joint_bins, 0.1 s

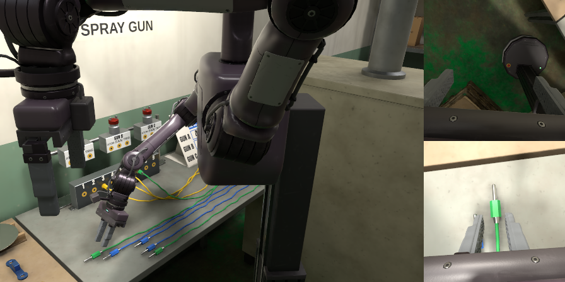R joints 22 51 -62 94 -27 -23 52, 451 -164 55, 37 34 -87, 68 -73 0, 28. L joints 15 147 2 112 -84 58 109, 331 391 604, 0 0 -100, 0 -100 0, 110. Torso joints 903. Base. Camera 170 815 846, -8 -91 -40, -100 7 3

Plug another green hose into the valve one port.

129 124 127 122 129 129 126 66 128 128 128 128 128 128 128 255 128 128 128 128
